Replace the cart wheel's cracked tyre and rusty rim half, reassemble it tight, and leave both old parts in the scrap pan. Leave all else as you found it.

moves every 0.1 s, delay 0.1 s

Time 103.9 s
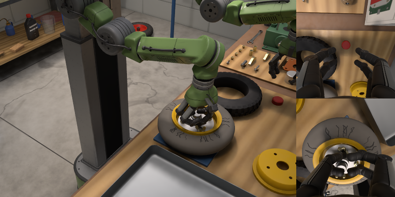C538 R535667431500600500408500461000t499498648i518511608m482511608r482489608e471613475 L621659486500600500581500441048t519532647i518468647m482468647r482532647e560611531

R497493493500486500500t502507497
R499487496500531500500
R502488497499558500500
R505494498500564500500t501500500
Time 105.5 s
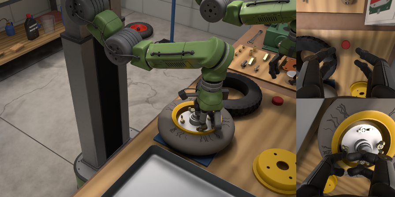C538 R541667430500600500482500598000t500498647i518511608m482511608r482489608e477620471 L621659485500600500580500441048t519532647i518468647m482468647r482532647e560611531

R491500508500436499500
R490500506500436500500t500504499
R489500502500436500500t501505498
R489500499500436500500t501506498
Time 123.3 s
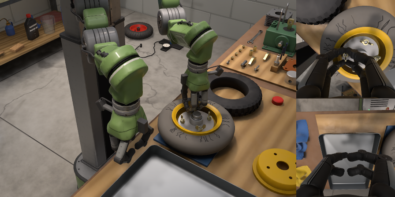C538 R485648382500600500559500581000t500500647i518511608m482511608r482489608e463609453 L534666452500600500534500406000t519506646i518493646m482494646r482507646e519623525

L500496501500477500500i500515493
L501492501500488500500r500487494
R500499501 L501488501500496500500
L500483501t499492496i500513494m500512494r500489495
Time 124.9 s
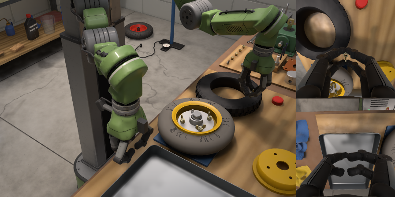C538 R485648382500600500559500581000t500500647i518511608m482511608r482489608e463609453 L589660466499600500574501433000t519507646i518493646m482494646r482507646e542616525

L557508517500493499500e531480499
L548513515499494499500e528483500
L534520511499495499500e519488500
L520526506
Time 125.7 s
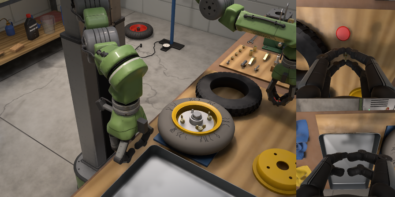C538 R485648382500600500559500581000t500500647i518511608m482511608r482489608e463609453 L615678473499600500581501442000t519507646i518493646m482494646r482507646e558606524

L498515500
L499506500
L498501501500500499500
hold
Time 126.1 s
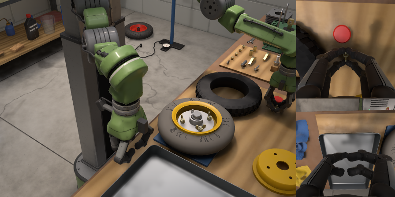C538 R485648382500600500559500581000t500500647i518511608m482511608r482489608e463609453 L615684472500600500581500441000t519507646i518493646m482494646r482507646e559606524

hold
Lt500495498i500508497m500507497r500493497
Lt499500500i500501500m500501500r500499500
Lt500501500i500499500m500499500r500501500
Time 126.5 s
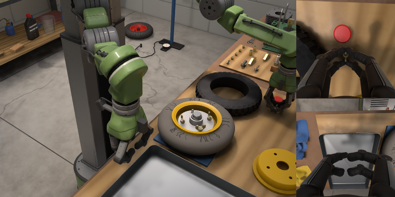C538 R485648382500600500559500581000t500500647i518511608m482511608r482489608e463609453 L615684473500600500581500441000t519507646i518493646m482494646r482507646e558606524

Lt500501500i500498500m500498500r500501500
Lt500502499i500498499m500498499r500502499
Lt500503500i500497500m500497500r500503500
Lt500506500i500495500m500494500r500506500
hold
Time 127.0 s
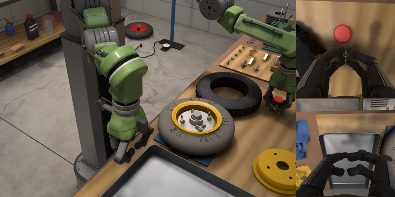C538 R485648382500600500559500581000t500500647i518511608m482511608r482489608e463609453 L615684472500600500581500441005t519511646i518490646m482490646r482510646e558606524

hold
Li500498500
L500496501m500499500
L499491501
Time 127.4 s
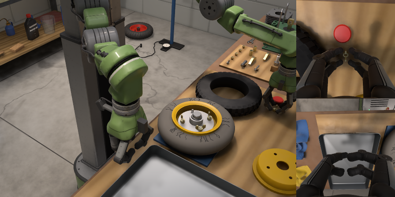C538 R485648382500600500559500581000t500500647i518511608m482511608r482489608e463609453 L615684473500600500581500441013t519515646i518486646m482486646r482515646e558606524

L499484501
L499478502
L499470501
L498461500
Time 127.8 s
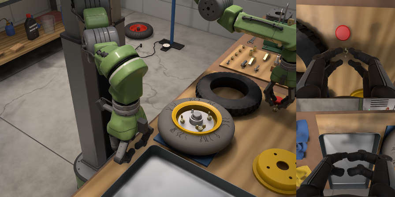C538 R485648382500600500559500581000t500500647i518511608m482511608r482489608e463609453 L615677473500600500581500441013t519515646i518485646m482486646r482515646e557607524

L488458495500503500500
L473461486500508501500
L458473478501513501500
L450484472501515501500
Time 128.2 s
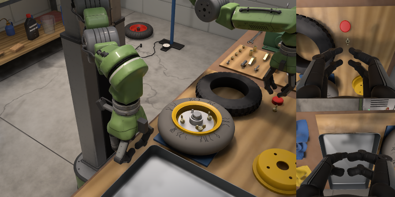C538 R485648382500600500559500581000t500500647i518511608m482511608r482489608e463609453 L608661469501600500577499436014t519515646i518485646m482486646r482515646e554608524

L445493470500516501500
L445495470500516501500
L445496471500516500500
L445495470500516500500
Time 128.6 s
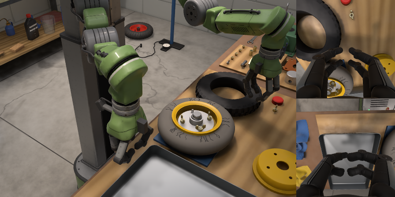C538 R484648382500600500559500581000t500500647i518511608m482511608r482489608e463609453 L586658456501600500561500420014t519515646i518485646m482486646r482515646e544610520

L445495471500516501500
L446494471500516501500
L446495471500516501500
L446495471500516501500
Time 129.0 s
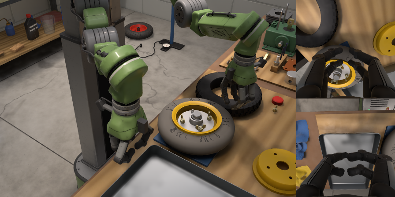C538 R485648382500600500559500581000t500500647i518511608m482511608r482489608e463609453 L563656444501600501541500409014t519515646i518485646m482486646r482515646e534610514

L449496473499515501500
L455496476499513500500
L464496481500511500500
L473496486500508501500
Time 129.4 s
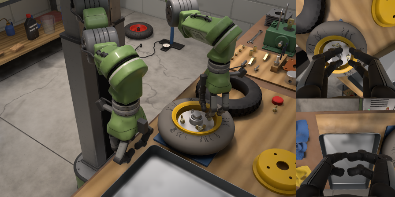C538 R485648382500600500559500581000t500500647i518511608m482511608r482489608e463609453 L543655433501600500522500402014t519515646i518485646m482486646r482515646e526607507

L483498492499505501500
hold
hold
L500499502500500500500
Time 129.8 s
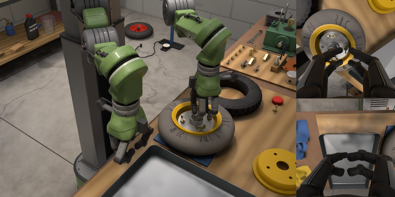C538 R485648382500600500559500581000t500500647i518511608m482511608r482489608e463609453 L537654429500600500515500401014t519515646i518485646m482486646r482515646e523604504

hold
hold
hold
L500509502
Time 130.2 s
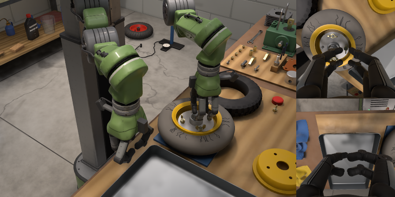C538 R485648382500600500559500581000t500500647i518511608m482511608r482489608e463609453 L537654429500600500515500401014t519515646i518485646m482486646r482515646e522604504

L500519502500499500500
L501523503
L501519502499499500500
L500516502
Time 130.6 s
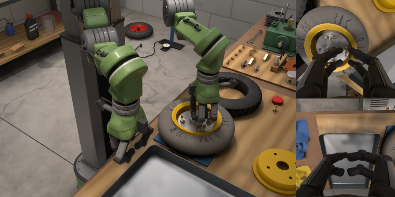C538 R485648382500600500559500581000t500500647i518511608m482511608r482489608e463609453 L538661429500600501516501401014t519515646i518485646m482486646r482515646e523605505

L499513502
L499507502
hold
hold
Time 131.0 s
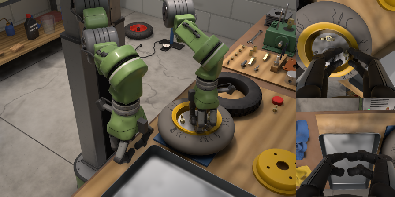C538 R485648382500600500559500581000t500500647i518511608m482511608r482489608e463609453 L538666430500600500517500401013t519514646i518485646m482486646r482514646e522607506

Lt500496500i500504500m500504500r500497500
hold
Li500504500
Lt500496500i500505500m500504500r500496500
Lt500496500i500505500m500504500
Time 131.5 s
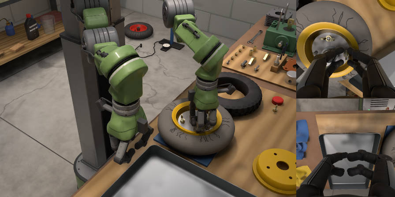C538 R485648382500600500559500581000t500500647i518511608m482511608r482489608e463609453 L538666430500600500517500401006t519511646i518488646m482489646r482512646e522607506

Li500505500m500504500r500496500
Lt500501500i500505500m500504500r500496500
Lt499499500i500502499m500501500r500499500
Lt499494498i500507496m500506497r500494497
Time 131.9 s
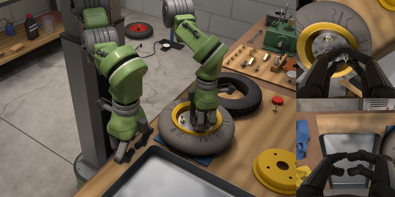C538 R485648382500600500559500581000t500500647i518511608m482511608r482489608e463609453 L538666430500600500517500401000t519509647i518492647m482492647r482509646e522607506

Lt500489496i500512494m500512494r500489495
Lt500491496i500511495m500510495r500490495
hold
L500499501500494500500
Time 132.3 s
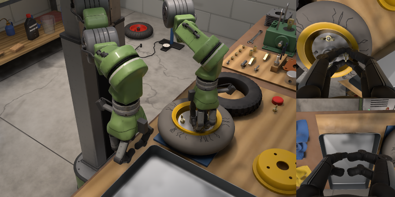C538 R485648382500600500559500581000t500500647i518511608m482511608r482489608e463609453 L538666430500600500517500401000t519507646i518493646m482494646r482508646e522607506

L500498501500483500500t500493497
L500498502500474500500
L499498502500470500500
L499496502500476500500t500492496i500513494m500511495r500490495
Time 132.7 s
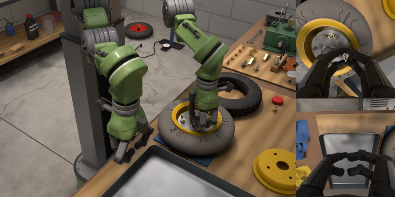C538 R485648382500600500559500581000t500500647i518511608m482511608r482489608e463609453 L538666430500600500536500407000t519507646i518493646m482494646r482508646e523607506

L499493502500488500500i500511495m500510496r500490496
L499488502t500491495i500511494m500511494r500489495
L499483501t499490495i500513494m500512494r500488495
L504480504500499500500
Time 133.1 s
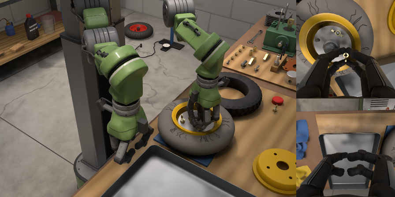C538 R485648382500600500559500581000t500500647i518511608m482511608r482489608e463609453 L538663430500600500555500417000t519507646i518494646m482494646r482508646e522606506

L514478508500498500500e507500502
L529484515500496500500e513504506
L543494522500494500500i500514493m500512494r500487494e519506511
L552502527500492500500t500492496i500513494m500511495r500489495e523506514
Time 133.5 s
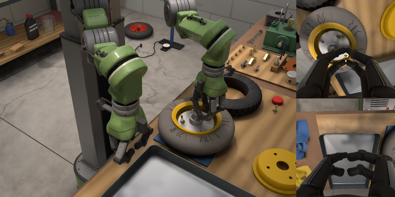C538 R484648382500600500559500581000t500500647i518511608m482511608r482489608e463609453 L543656432500600500558500418000t519507646i518493646m482494645r482508646e525607507

L555505529500492500500t500493497i500510495m500508496r500491496e524505514
L556506529500492500500e525503513
L556506528500492500500e525501512
L556506529501492499500e525499511
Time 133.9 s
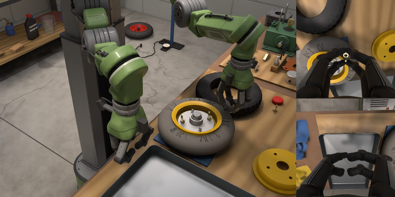C538 R485648382500600500559500581000t500500647i518511608m482511608r482489608e463609453 L565658443500600500566500425000t519507646i518493646m482494646r482508646e535609513

L556506529501492499500e526497510
L555505528500492499500t500492496i500512494m500510495r500490495e527495510
L554506528500492500500t500491496i500513494m500511495r500489495
L549509526500492500500t500490495i500514493m500513494r500487494
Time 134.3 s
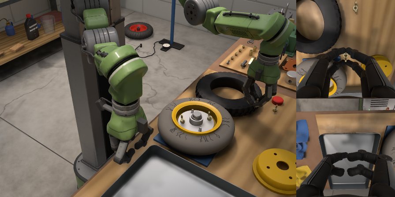C538 R485648382500600500559500581000t500500647i518511608m482511608r482489608e463609453 L589661454500600500575500433000t519507646i518493646m482494645r482508646e545608517

L540514521500493499500t500489495i500515493
L527522515500495499500
L515528509
L506532505t499490495
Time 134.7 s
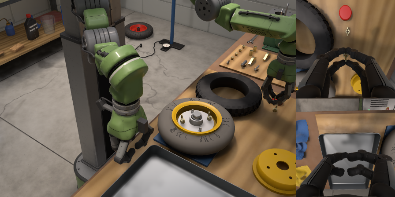C538 R485648382500600500559500581000t500500647i518511608m482511608r482489608e463609453 L606667462499600501581501441000t519506646i518493646m482494645r482508645e554605519

L501533502
L499529501
L498523501
L498514501499500499500
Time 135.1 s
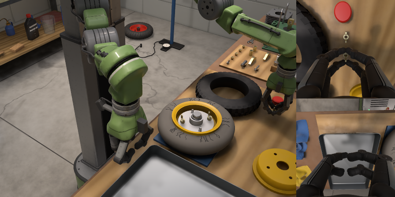C538 R485648382500600500559500581000t500500647i518511608m482511608r482489608e463609453 L608680463499600501581501441000t519506646i518493646m482494645r482508645e556604518

hold
hold
L499499501
hold
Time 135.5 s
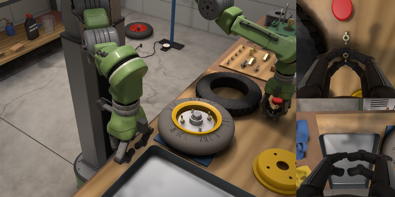C538 R485648382500600500559500581000t500500647i518511608m482511608r482489608e463609453 L608684463500600500581500441000t519506646i518493646m482494645r482508645e556604518

hold
Lt500495497i500508496m500507497r500493497
Lt500499500i500501500m500501500r500499500
Lt500501500i500499500m500499500r500501500
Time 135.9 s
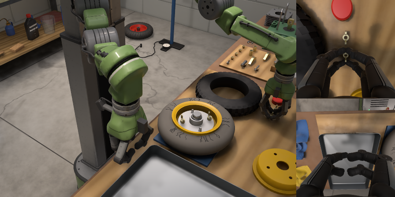C538 R485648382500600500559500581000t500500647i518511608m482511608r482489608e463609453 L608684463500600500581500441000t519507646i518493646m482494645r482508645e556604518

Lt500501500i500498500m500498500r500502500
Lt500502500i500498500m500498500r500502500
Lt500503500i500497500m500497500r500503500
Lt500506500i500494500m500495500r500505500
Li500495500m500495500
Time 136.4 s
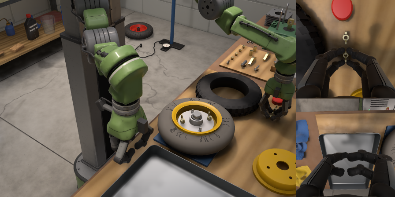C538 R485648382500600500559500581000t500500647i518511608m482511608r482489608e463609453 L608684463500600500581500441003t519509646i518490646m482491646r482511646e556604518

hold
hold
L499496502m500498500
L499491502
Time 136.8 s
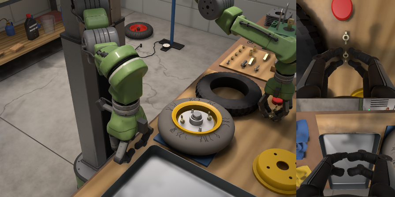C538 R485648382500600500559500581000t500500647i518511608m482511608r482489608e463609453 L608684463500600500581500441013t519514646i518486646m482486646r482515646e556604518

L500484502r500500501
L500477501m500500501
L498469501
L497459501
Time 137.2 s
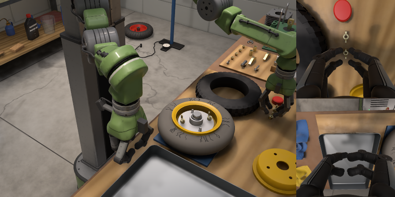C538 R485648382500600500559500581000t500500647i518511608m482511608r482489608e463609453 L608678463500600500581500441013t519514646i518485646m482485646r482515647e555605519

L487457497500496500500
L470461491500489500500
L453472485500483501500
L444483482501479501500
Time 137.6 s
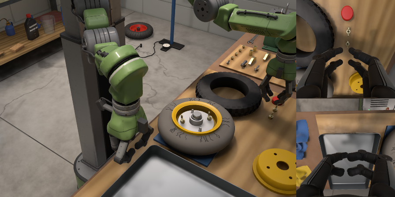C538 R485648382500600500559500581000t500500647i518511608m482511608r482489608e463609453 L602662461501600499585499447013t519515646i518485646m482485647r482515647e551607520

L439491481501478501500
L438494480500477501500
L439494480500477501500
L440494481500477501500
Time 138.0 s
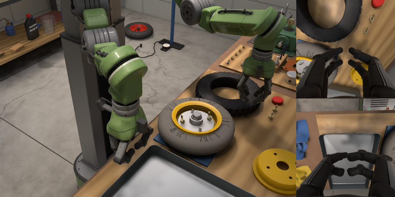C538 R484648382500600500559500581000t500500647i518511608m482511608r482489608e463609453 L579657453501600500597499474013t519515646i518485646m482485647r482515647e539610519

L443494482500479501500
L449495484500482501500
L459495487500485501500
L469497491500488501500
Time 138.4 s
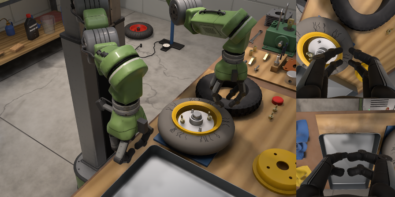C538 R485648382500600500559500581000t500500647i518511608m482511608r482489608e463609453 L556655445501600500600499504013t519515646i518485646m482485647r482515647e529609516

L481498495500493501500
L491499499500497500500
hold
hold
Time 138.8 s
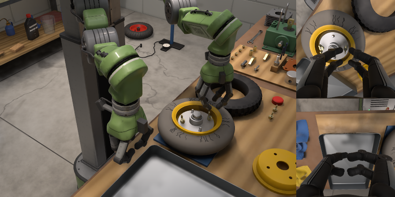C538 R485648382500600500559500581000t500500647i518511608m482511608r482489608e463609453 L547654442500600500599499515013t519515646i518485646m482485647r482515647e525608515

hold
L500499501
hold
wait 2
L500509502500501500500
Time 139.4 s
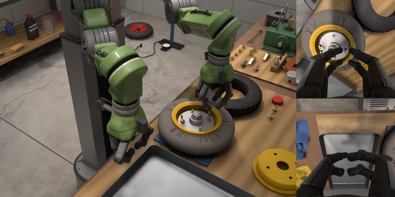C538 R485648382500600500559500581000t500500647i518511608m482511608r482489608e463609453 L547654442501600500599499515013t519515646i518485646m482485647r482515647e525608515

L499519501500503500500
L499523501500503500500
L499520501499502500500
L500517502499501500500
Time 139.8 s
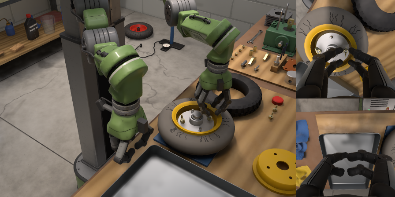C538 R485648382500600500559500581000t500500647i518511608m482511608r482489608e463609453 L547661442500600501599500512013t519515646i518485646m482485647r482515647e525610515

L500513502
L500507502
hold
Lt499501501
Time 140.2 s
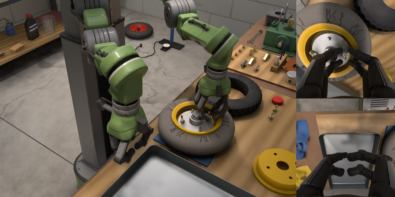C538 R485648382500600500559500581000t500500647i518511608m482511608r482489608e463609453 L547666442500600500599500512012t519514646i518485646m482485647r482514647e525612516

hold
Lr500501500
Lt500502501
Lt500496500i500505500m500506500r500495500
Lt500495500
Lm500506500
Lt500495500i500505500m500506500r500494500
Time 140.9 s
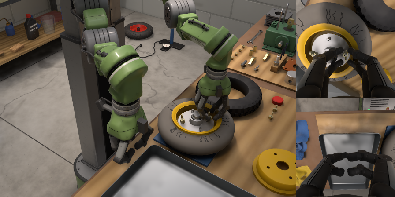C538 R485648382500600500559500581000t500500647i518511608m482511608r482489608e463609453 L547666442500600500599500512007t518511647i518488647m482489647r482512647e525612516

Lt500495500i500505500m500506500r500495500
Li500505500r500494500
Lt500498499i500504499m500505498r500495498
Lt500494496i500510495m500511494r500489494
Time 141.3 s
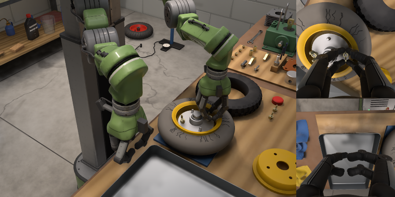C538 R485648382500600500559500581000t500500647i518511608m482511608r482489608e463609453 L547666442500600500599500512000t518507647i518492647m482493648r482509648e525612516

Lt500489494i500515492m500516491r500483491
Li500516491m500517491r500482490
Li500515492m500516492
Lr500483491
L499498501500494500500
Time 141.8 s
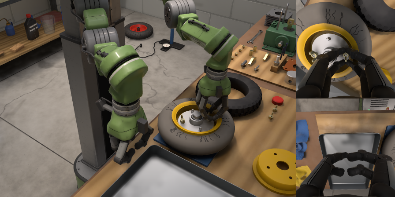C538 R485648382500600500559500581000t500500647i518511608m482511608r482489608e463609453 L547666442500600500599500512000t518507646i518493646m482495647r482508647e525612516

L499498501500483500500r500483492
L499498501500474500500
L500497501500471500500i500512494r500485493
L500495501500476500500t500487494i500509496m500518491r500487494
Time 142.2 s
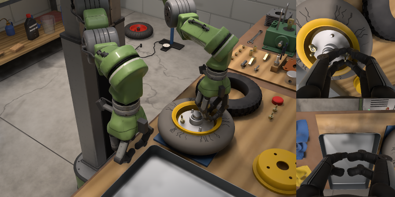C538 R485648382500600500559500581000t500500647i518511608m482511608r482489608e463609453 L547666442500600500593500536000t519509647i518497644m482492647r482505646e525611516

L500491501i500509495r500486493
L501486501
L501482502
L506480504500503500500t499490495i500508496m500516492r500491495
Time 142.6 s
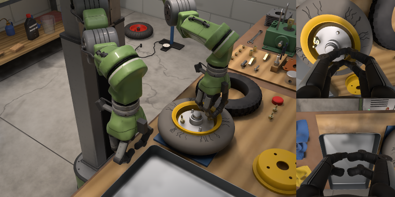C538 R484648382500600500559500581000t500500647i518511608m482511608r482489608e463609453 L547662442500600500586500551000t519507647i518498644m482493647r482502645e525610516

L516480506500510500500t499488494i500510495m500517491r500489494
L531487510500520500500i500511495m500518491r500488494
L546497513500531500500t500488494
L557506516500537500500r500487494
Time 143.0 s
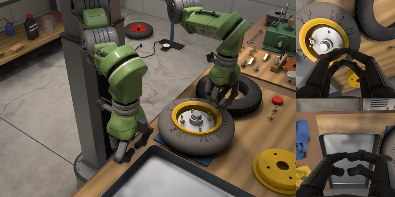C538 R484648382500600500559500581000t500500647i518511608m482511608r482489608e463609453 L556656444500600500594500533000t518507647i518497644m482493647r482504645e528607516

L561509517500540500500
L561510517500540500500t500491496i500507497m500514493r500491496
L560509517500540500500t500497499i500499501m500506498r500499500
L554511516499537499500m500505498r500500499
